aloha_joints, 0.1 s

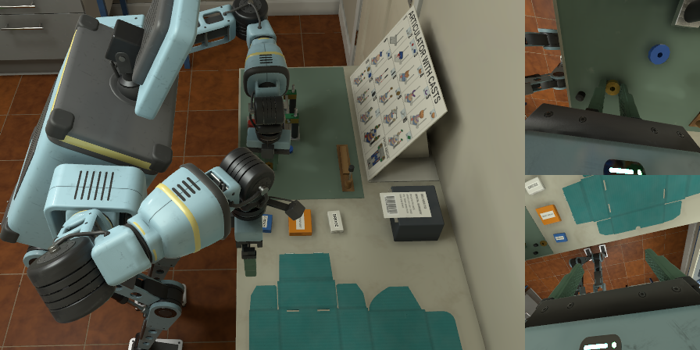R joints 25 127 28 119 132 -87 40, 375 -328 278, 0 0 -100, 0 -100 0, 110. L joints 124 29 -101 116 -92 80 -9, 422 85 17, -1 0 -100, 99 -11 -1, 23. Torso joints 343. Base. Camera 397 -911 1206, 0 63 -78, 100 -2 -1
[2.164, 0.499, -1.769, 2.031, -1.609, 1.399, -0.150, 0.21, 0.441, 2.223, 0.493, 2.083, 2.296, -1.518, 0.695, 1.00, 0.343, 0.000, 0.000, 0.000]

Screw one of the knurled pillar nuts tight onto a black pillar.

[2.164, 0.504, -1.769, 2.039, -1.618, 1.395, -0.145, 0.16, 0.442, 2.223, 0.494, 2.083, 2.296, -1.518, 0.696, 1.00, 0.343, 0.000, 0.000, 0.000]
